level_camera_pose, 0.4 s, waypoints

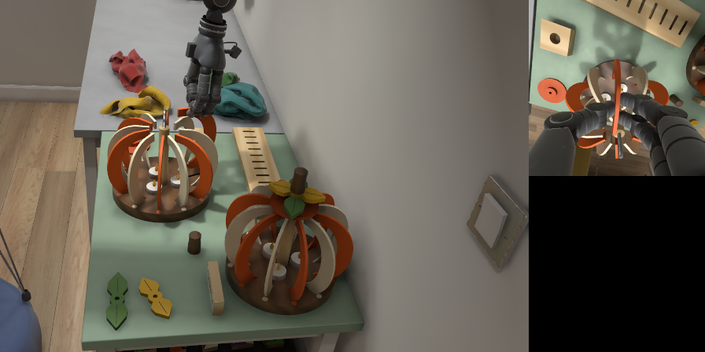R -81 611 1134, -12 98 -13, 49 -5 -87, 0, tips 0 -12 176, 15 11 177, -15 10 178. Base. Camera 830, 8 57 82, 99 -13 0
R480653533488598487549495413000t500500500i500500500m500500500 B500500500

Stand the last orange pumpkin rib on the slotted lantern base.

R479656531489598486558495419000t500524486i500481491m500480491
